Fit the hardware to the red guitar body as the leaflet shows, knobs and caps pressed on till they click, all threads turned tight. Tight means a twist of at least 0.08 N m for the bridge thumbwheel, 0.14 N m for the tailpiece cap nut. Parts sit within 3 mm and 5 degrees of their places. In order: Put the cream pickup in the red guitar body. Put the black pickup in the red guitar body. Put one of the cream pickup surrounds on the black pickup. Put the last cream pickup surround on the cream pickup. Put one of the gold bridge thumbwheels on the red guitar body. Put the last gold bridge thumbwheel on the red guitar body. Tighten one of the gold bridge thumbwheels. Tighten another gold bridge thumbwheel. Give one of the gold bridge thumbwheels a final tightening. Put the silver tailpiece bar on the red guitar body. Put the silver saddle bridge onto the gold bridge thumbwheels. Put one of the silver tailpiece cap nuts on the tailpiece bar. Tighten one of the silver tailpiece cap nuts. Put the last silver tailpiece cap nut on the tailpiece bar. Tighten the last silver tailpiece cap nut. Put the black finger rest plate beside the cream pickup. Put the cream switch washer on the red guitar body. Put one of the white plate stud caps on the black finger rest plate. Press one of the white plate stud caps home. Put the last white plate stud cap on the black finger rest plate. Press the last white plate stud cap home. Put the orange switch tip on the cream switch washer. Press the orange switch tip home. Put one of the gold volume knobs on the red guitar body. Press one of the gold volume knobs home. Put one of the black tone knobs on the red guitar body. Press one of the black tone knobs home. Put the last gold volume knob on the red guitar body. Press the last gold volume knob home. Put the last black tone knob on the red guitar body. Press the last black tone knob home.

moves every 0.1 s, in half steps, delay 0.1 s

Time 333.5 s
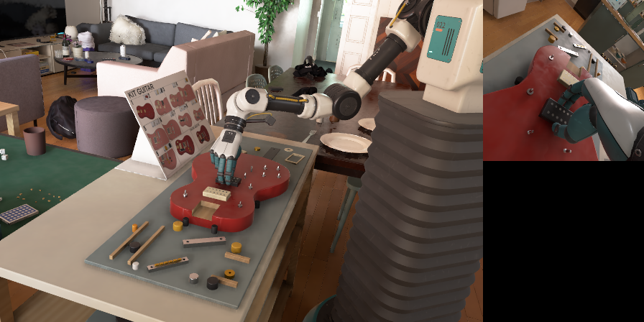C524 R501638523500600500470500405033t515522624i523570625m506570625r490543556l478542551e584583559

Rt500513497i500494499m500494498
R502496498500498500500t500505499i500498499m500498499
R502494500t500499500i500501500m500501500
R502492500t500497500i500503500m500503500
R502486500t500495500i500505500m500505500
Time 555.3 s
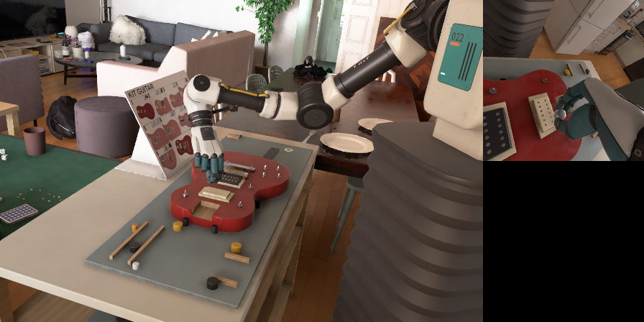C524 R490628503500600501541501409013t515532624i524560625m507560625r490543556l478542551e554576513

B484458488
B485459488
B486461489
B487464490
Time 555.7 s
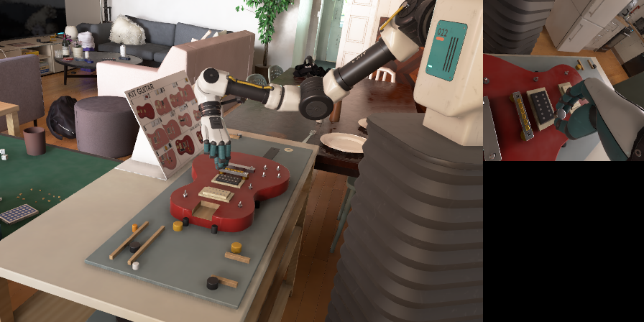C524 R494628526500600501538501407013t515532624i524560625m507560625r490543556l478542551e559576534

B488468491
R503496495500500500500 B490472492
R503496495 B492476493
B493481495
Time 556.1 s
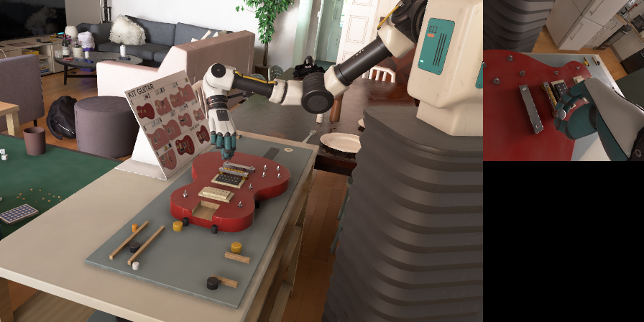C524 R497628544500600501535501406013t515532624i524560625m507560625r490543556l478542551e563576550

B495485496
B497490497
hold
hold
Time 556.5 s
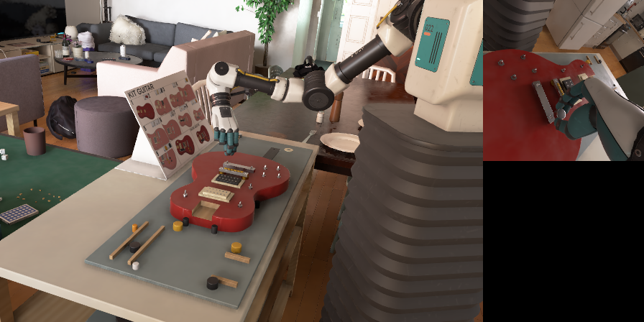C524 R499628551500600501534501406013t515532624i524560625m507560625r490543556l478542551e565576558

hold
R502504498
R502512500
R504516499
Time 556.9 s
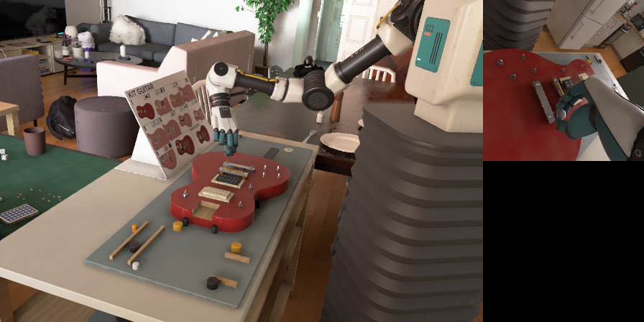C524 R499629550500600501534501406013t515532624i524560625m507560625r490543556l478542551e564576558

R504514499
hold
R502500498
hold
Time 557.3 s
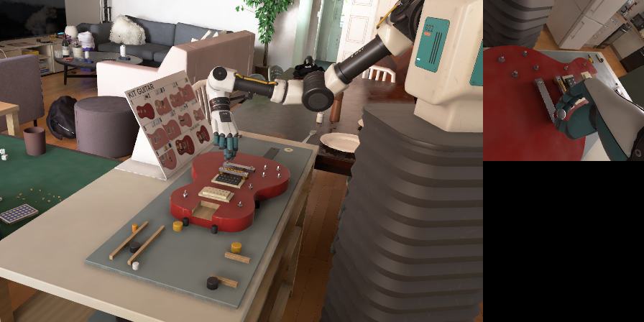C524 R499632551500600501534501406013t515532624i524560625m507560625r490543556l478542551e564576557

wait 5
R504496499
hold
hold
R502496500
Rt504516495m499494498
R502496500498500500500
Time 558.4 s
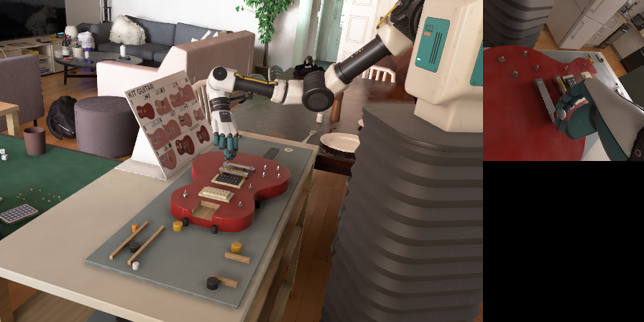C524 R499632551500600501534501406013t515532624i524560625m507560625r490543556l478542551e564576557

hold
R504500497
R504504497
R504508497t501517495
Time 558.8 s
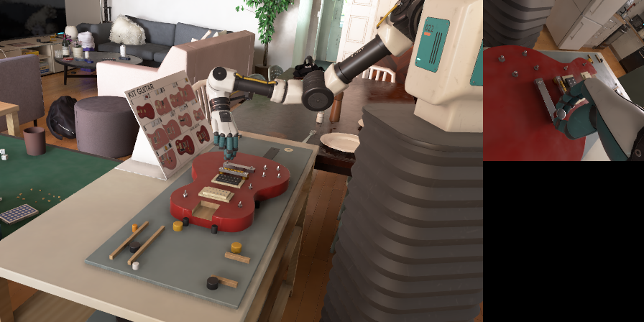C524 R499632551500600500534500406013t516532624i524560625m506559625r490543556l478542551e564576558

R502510498
R502506498
R502502498
hold
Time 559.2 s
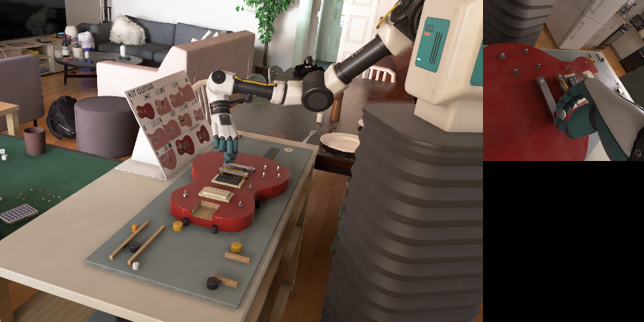C524 R499635551500600500534500406013t516532624i524560625m506560625r490543556l478542551e564576557

hold
R502500498
R502504498500504500500
R502504498500520500500
R502502500500542500500
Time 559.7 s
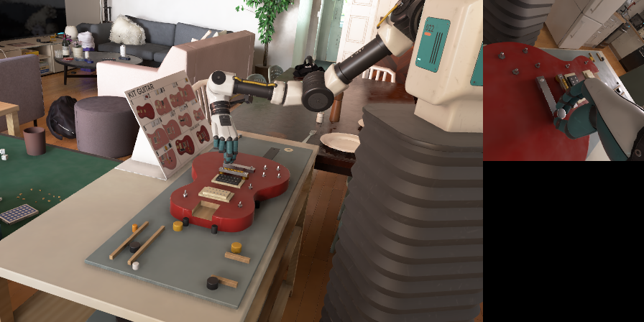C524 R499635551500600500532500405013t516532624i524560625m506560625r490543556l478542551e564576557

R502502500500574500500
R502502500500600500500
R504502499500612500500
R504502499498612500500
